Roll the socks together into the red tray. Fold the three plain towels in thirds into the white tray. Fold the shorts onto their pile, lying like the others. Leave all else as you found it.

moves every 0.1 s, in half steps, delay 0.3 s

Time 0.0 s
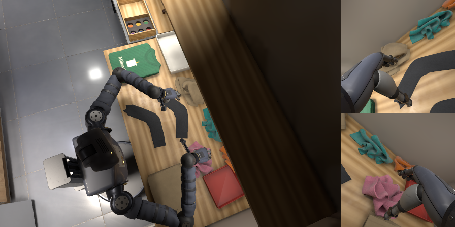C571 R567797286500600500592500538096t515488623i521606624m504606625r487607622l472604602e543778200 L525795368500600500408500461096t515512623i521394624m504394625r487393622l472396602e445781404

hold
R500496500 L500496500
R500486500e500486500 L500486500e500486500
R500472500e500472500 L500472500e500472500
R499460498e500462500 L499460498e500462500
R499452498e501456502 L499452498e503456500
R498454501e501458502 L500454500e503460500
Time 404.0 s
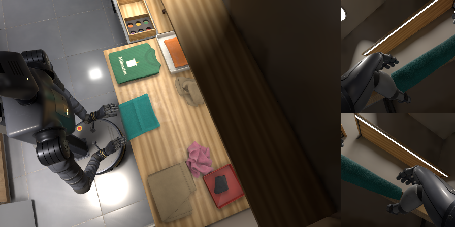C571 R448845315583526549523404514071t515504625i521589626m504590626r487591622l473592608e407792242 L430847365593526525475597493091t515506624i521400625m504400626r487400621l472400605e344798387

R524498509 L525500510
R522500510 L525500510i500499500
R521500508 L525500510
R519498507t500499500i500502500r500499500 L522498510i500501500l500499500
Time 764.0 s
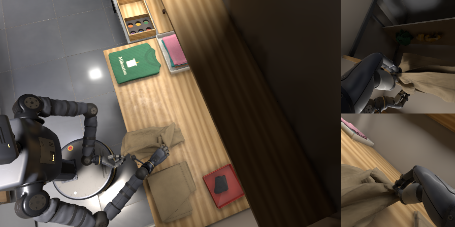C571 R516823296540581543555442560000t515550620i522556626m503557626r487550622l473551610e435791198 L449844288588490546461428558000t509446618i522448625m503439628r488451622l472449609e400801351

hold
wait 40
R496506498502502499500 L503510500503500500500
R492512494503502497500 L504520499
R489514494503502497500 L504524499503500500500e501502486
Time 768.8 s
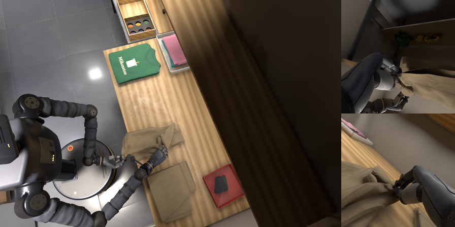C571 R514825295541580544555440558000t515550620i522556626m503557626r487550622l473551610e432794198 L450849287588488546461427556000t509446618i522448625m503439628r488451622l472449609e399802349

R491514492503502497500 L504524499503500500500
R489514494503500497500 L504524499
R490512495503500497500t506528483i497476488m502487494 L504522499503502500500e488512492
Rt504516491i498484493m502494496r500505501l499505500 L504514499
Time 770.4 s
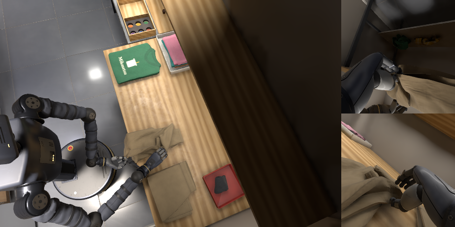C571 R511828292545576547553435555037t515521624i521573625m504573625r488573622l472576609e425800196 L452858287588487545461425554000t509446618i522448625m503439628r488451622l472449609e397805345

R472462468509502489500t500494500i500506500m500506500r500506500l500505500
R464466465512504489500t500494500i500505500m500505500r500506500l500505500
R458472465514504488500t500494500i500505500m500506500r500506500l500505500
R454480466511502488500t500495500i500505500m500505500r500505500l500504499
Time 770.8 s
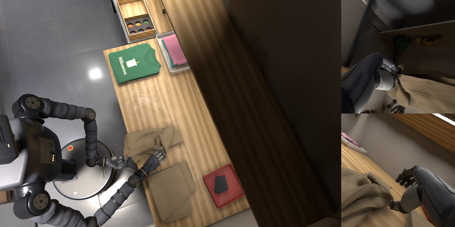C571 R508819286550570551548428550051t515514624i521581625m504580625r488581622l472583609e421800191 L452858287588487545461425554000t509446618i522448625m503439628r488451622l472449609e397805345

R458486470508502491500t500495500i500505500m500505500r500504500l500503499
R467492478506502492500i500503500
R478496487505502496500
R490498495l500503499
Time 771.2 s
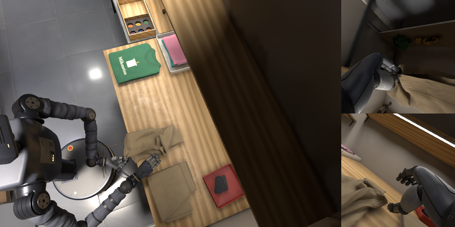C571 R499813279557561555543421543065t515507624i521587625m504587625r488588622l472589609e408805185 L452858287588487545461425554000t509446618i522448625m503439628r488451622l472449609e397805345

hold
hold
Lt510479488i497518491m502517492r500499500l500499500
Lt508495498i498506496m502509495r499493500l499493501
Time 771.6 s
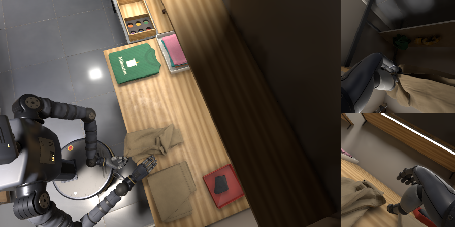C571 R495812276559558556542418540070t515504624i521589625m504589625r488589622l473590609e401807183 L452858287588487545461425554000t509446618i522448625m503439628r488451622l472449609e397805345

Lt507517505i499492500m501499497r500490500l499489500
Lt506526507i499486501m501496498r500487500l500486500
Lt508530507i499485501m501496497r501491499
Lt505521503i499489500r500492500l501493500
Lt501506501i500497500m500499500
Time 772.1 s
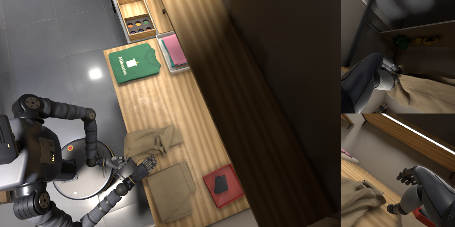C571 R495812276559558556542419540070t515504624i521589625m504589625r488589622l473591609e401807183 L452858287588487545461425554000t509447617i522447624m503437627r487445622l472443610e397805345

Lt499499500i500501500
Lt499496500
hold
hold
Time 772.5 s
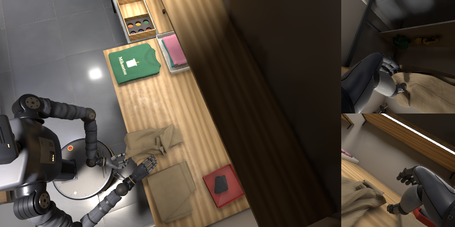C571 R495812276559558556542419540070t515504624i521589625m504589625r488589622l473591609e401807183 L452858287588487545461425554029t516477624i521431625m504433625r488434622l473432609e397805345

R486500496502500499500t500499500i500501500m500501500r500502500l500501499 L489500496498500501500t500501500i500499500m500499500r500499500l500499500
R470500489505500496500t500497500i500504500m500503500r500504500l500503499 L475500493496500501500t500503500i500497500m500496500r500497500l500496500
R450500480506500495500m500503500 L461500489494500500500r500497500
R436502476505500493500t500497500i500503500m500503500r500503500l499505498 L451498487492498499500t500504500i500496500m500496500r500496500l500496500
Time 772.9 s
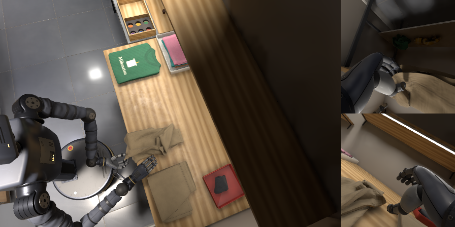C571 R495812276559558556542419540070t515504624i521589625m504589625r488589622l473591609e401807183 L452858287588487545461425554024t515473624i521433625m504434625r487433622l473432609e397805344

R435502474506500492500t500497500i500502500m500503500r500502500 L451500490489498499500t500503500i500497500m500497500r500496500l500497500e470520505
R441502478508500493500t500497500i500503500m500503500r500503500l499503499 L458498494485500498500t500504500i500496500m500497500r500496500l500497500e464522513
R453502483506500495500 L467496502477498498500t500504500i500497500m500497500r500497500l500496500e469516522
R463504488t500498500i500502500m500502500r500502500l500504498 L473492505472498498500t500504500i500497500m500497500r500497500e480508526
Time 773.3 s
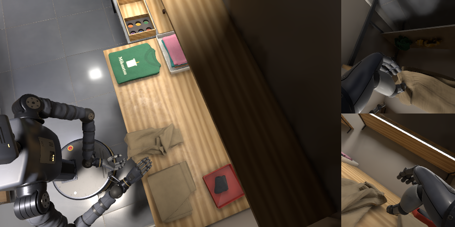C571 R486812273561554558539416538076t515501624i521593625m504592625r488593622l473594608e391808180 L445858285588489546461427557031t515476625i521430625m504430625r487430622l473428609e393807344

R468506491503500497500l500502499 L477488510469498498500t500504500i500497500m500497500r500497500l500496500e485502529
R471508491505500496500t500498500i500501500m500502500r500502500l500502499 L478486511466498498500t500503500i500497500m500497500r500497500l500497500
R471510494i500501500 L479484516466496498500t500503500i500496500m500496500r500497500l500497500
R475510495502500496500i500501500 L479482518469496498500t500503500r500497500l500497500
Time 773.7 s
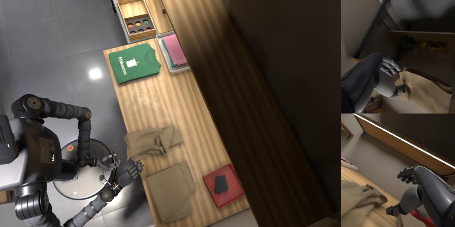C571 R475812268563549560535413534082t515498624i521596625m504595625r488596622l472596607e379808177 L437857284588496548460438567040t515481624i521426625m504426625r487425622l473423609e387810348

R476510497502502496500i500501500 L480480520469498498500t500504500i500497500m500497500r500496500l500497500
R478514496503502497500t500499500i500501500m500501500r500501500l500503499 L483480520468498496500i500497500m500497500l500497500
R479514497503500497500 L484480522468496496500t500503500i500497500m500497500r500497500l500497500
R479514497505500496500t500498500i500501500m500502500r500502500 L484480522469496498500t500503500i500497500m500497500r500497500l500497500e489490536
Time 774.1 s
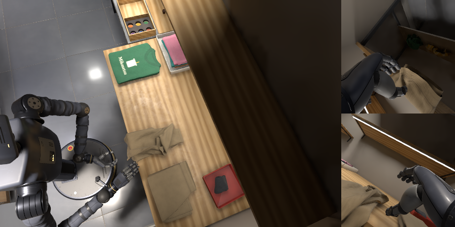C571 R469814267564546561533411532086t515496624i521597625m504597625r487598622l473596606e372808177 L432854288586506550457457579048t515484624i521422625m504422625r487421622l472419610e384810356

R479514497 L487480522469498498500t500504500i500497500m500497500r500497500l500497500e492488536
R479514497503500497500t500498500i500502500m500502500r500502500l499502499 L489482521469498498500i500497500m500497500r500497500l500497500e488488535
R479514497503500497500 L489484521468496496500t500504500i500496500m500496500r500497500e484490533
R479514497503502497500t500498500i500502500m500502500r500502500 L489486521468496496500r500497500l500497500e484492530
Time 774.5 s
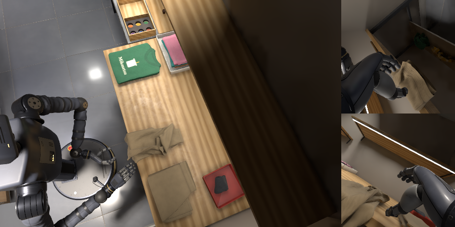C571 R464817266566543562531409529088t515495624i521598625m504598625r487599622l473599605e367808178 L428850292586517549455478587055t515488625i521418625m504418625r487418622l472415610e380809364

R479514497503502497500 L489486521469498495500t500504500i500496500m500496500r500496500l500497499e484492530
R479516497502500496500t501498500i500502500m500503500r500503500l500502499 L489486521469498495500t500504500i500496500m500496500r500496500l500497499e482490529
R477516498502500496500 L489486521468496496500t500504500r500496500l500497499e481490527
R479518497503500497500t500498499i500502499m500503500r500503500l500502499 L490486522468496496500t500504500i500497500m500497500r500496500l500495498e483490526
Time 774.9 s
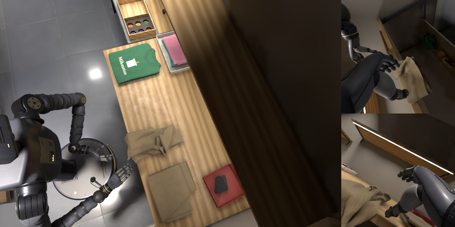C571 R460819265567540562529408527093t514492624i521601625m504600625r487601622l472601604e362808179 L426847296585526545453501588063t515492625i521414625m504414625r487414622l472411609e377806372

R480518499503500497500 L492486521469496495500i500497500m500497500
R480518499503500497500t500498499i500502499m500502500r500502500l500501499 L490486519469498495500t500504500i500496500m500496500r500496500l500496498
R480518499503502497500t500499500 L490488519469498495500
R483518499503502497500t500499500i500502500m500502500r500501500 L492490521469496495500t500504500i500496500m500496500r500497500l499495498
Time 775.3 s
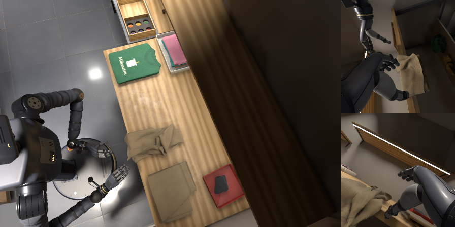C571 R455823265569537563527407525096t515490624i521603625m504603625r487604622l472603603e358807179 L423844301585534540451523584072t515497625i521410625m504410625r487409622l472408608e373804378

R484518500502500496500 L495490518468496496500
R484516500502500496500 L495492515468498496500t500503500i500497500m500497500r500497500l499495498e492492512
R487516501503500497500 L493494514468498494500l500496498e494494508
R489516502503500497500 L495496515469498492500t500503500i500497500m500497500r500497500l500496498
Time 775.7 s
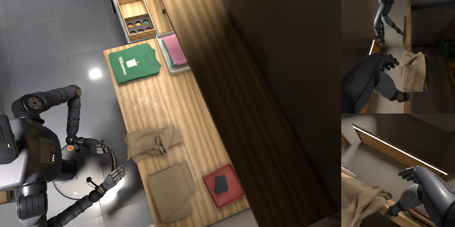C571 R451827264570534563525406523096t515489623i522606624m504605625r487606622l472601604e355808181 L421842305586539533451544575081t515501625i521405625m504405625r487405622l473407608e369802382

R489516502503502497500 L496498514470498489500
R489514502 L498498513471498488500t501502500i500497500m500497500r500497500l499496498
R490516504502502499500 L499498514471500488500
R490514504 L501498513470500489500t500502500i500498500m500497500r500497500l500496498
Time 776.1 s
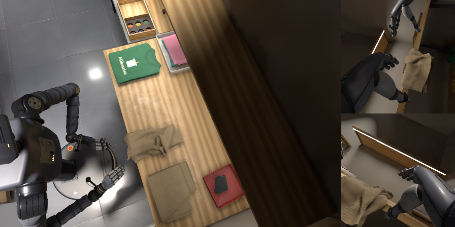C571 R448830264571531564523405521096t515488623i522606624m504606625r487607622l473601604e354808183 L420841307587542524452563561088t514505625i521402625m504402625r487402622l473403606e367801385

R490514504502500499500 L502500514470498489500
R490514504503500497500 L503500513470498489500t500502499i500498500m501497500r500497500l500497498e502506493
R490514504503502497500 L503498513470500487500e506506492
R491514505 L505498512470500487500t500503500i500498500m500498500r500498499l499498499
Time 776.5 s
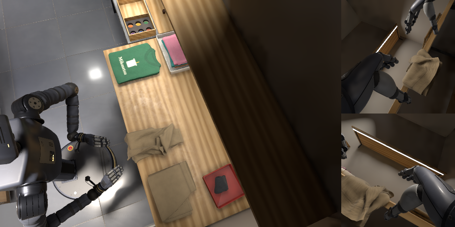C571 R446833265572529563522404519096t515488623i522606624m504606625r487607622l473601604e352809185 L420840310591539516459579545094t515507624i521398625m503399626r487399622l472400605e365801385

R491514505500502497500 L505500512470500489500
R493514504 L506500510471498491500t500502500m500498500r501498500l499496498
R494512505502500499500 L505502509472498490500t500501500i500498499
R495510504502500499500 L507502508475500490500t500501500i500497499m500498500
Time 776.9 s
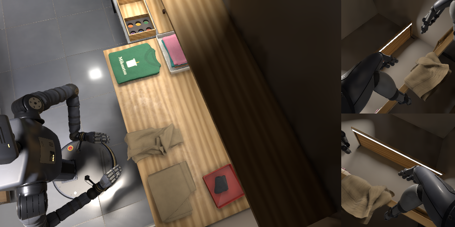C571 R444836266573527563521404517096t515488623i522606624m504606625r487607622l473601604e351810187 L421840313594532508467591526096t515510624i521396625m504396626r487396622l473400604e365803383

R497508503 L505500506481500493500
R500506503502502499500 L504500505486498496500
R500502503
hold
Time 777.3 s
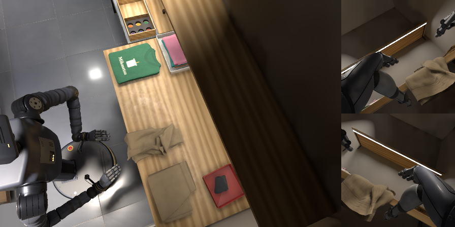C571 R442839267574525563519403517096t515488623i522606624m504606625r487607622l473601604e351811189 L422840314597526502474596506096t515512623i521397625m504394626r488394622l472396602e365805381

hold
hold
Lt500501500i500498500
Lt500507497i500492496m500496497r500498499l500499500
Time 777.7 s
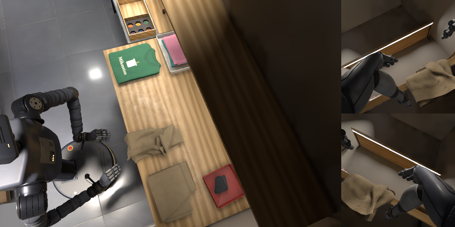C571 R442839267575524562519403516096t515488623i522606624m504606625r487607622l473601604e351811190 L423840315597524501476597500096t515512623i521394624m504394626r488394622l472396602e365806380

Lt500515492i499485492m500487492r500491495l500495497
Lt501519488i499481487m500484489r500487492l500491493
Lt498516488i500482486m500485489r500480485l498483486
Lt499510491i500488490m500489491l498483484
Lt500505495i500494494m500492494r500490492
Lt501502497i500498497m500495496r500496497l499494493
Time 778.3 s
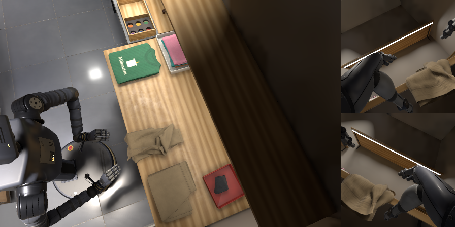C571 R442839267575524562519403516096t515488623i522606624m504606625r487607622l473601604e351811190 L423840315597524501476597500096t515526616i521382618m504382618r488386617l472392600e365806380

Lm500498498
Rt500499500i500501500 Lr500499499
Rt500493497i500508496m500504497r500502499l499504498
Rt500485492i499515492m500513493r500509495l499508495
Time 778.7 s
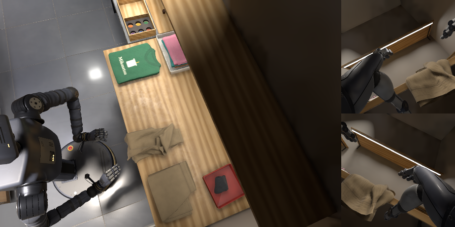C571 R442839267575524562519403516096t515488623i522606624m504606625r487607622l473601604e351811190 L423840315597524501476597500096t515536607i521371608m504370609r488370605l470376584e365806380

Rt501480487i499520487m501516490r500513492l499512492
Rt501483487i500518486m501515489r500520485l498517485
Rt500490491i500512490m500511491l498517484
Ri500506494m500508493r500510492
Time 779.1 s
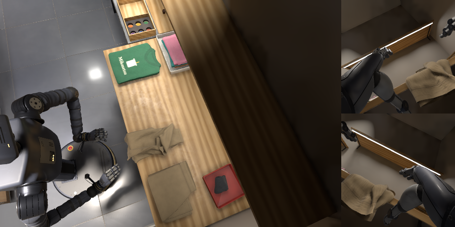C571 R442839267575524562519403516096t515477618i521614621m503615621r487612619l472606601e351811190 L423840315597524501476597500096t515536606i521370607m504370608r488369604l469375583e365806380

Rt497499498i500502497r500504497
Rt499500499l499502497
Rt501500499 Le493502501
hold
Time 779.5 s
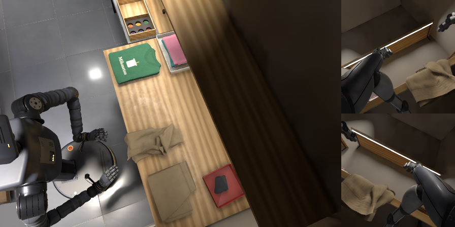C571 R442839267575524562519403516096t515464607i521630608m504629609r487630606l470624585e351811190 L423840315597524501476597500096t515536606i521370607m504370608r488369604l469375583e365806380

Rt501500500e497506497 L500498500e497504505
Re495510494 Le501508507
Re493514492 Le501512510
Re492516494 Le501512510
